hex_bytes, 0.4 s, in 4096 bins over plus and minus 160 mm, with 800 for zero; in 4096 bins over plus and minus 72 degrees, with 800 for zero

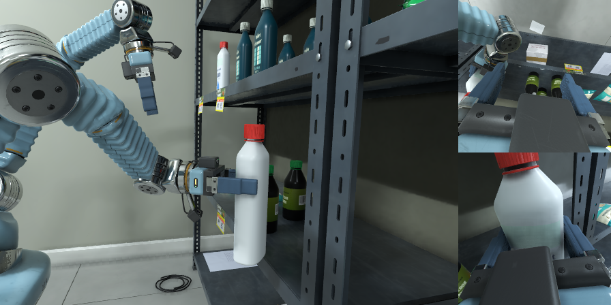R 54 121 568, 98 0 -22, -22 -1 -97, 83. L -192 -27 709, 20 98 -3, -21 7 97, 94. Camera 307, 0 11 99, 100 -2 0

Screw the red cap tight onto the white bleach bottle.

806834C986667FD80B38B7FF800800800800800000
